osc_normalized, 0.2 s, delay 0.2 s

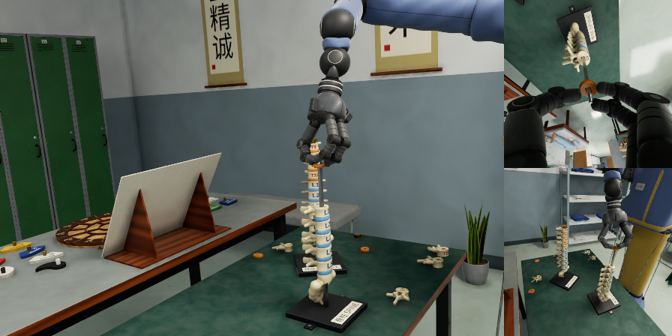R 597 160 394, 11 40 -91, -82 56 14, 19, tips 0 -22 159, 15 22 161, -15 16 159. Base. Camera 304 1236 596, 39 -90 -18, -92 -38 -7

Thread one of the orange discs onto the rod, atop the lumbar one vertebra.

[0.006, 0.000, -0.185, 0.000, 0.000, 0.000, 0.81, 0.000, 0.000, 0.000, 0.000, 0.000, 0.000, 0.000, 0.000, 0.000, 0.000, 0.000, 0.000]
